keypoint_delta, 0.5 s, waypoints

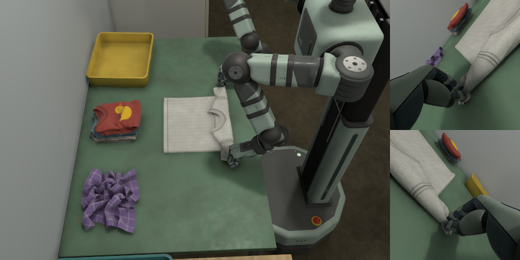R 109 1120 1122, -22 98 -1, -98 -22 -4, 0, tips 13 33 105, 18 43 106, 4 42 106, -10 38 102. L 125 1122 748, -21 98 -1, 98 21 4, 0, tips 14 -32 105, 19 -43 106, 3 -38 105, -11 -38 103. Base. Camera 1920, -1 79 62, 100 1 0

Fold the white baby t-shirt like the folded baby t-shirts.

R500500500t504534481i497480490m500489494r500500500 L501500500499500499499500499t503468482i497519490m501510494r500500500 B500500500
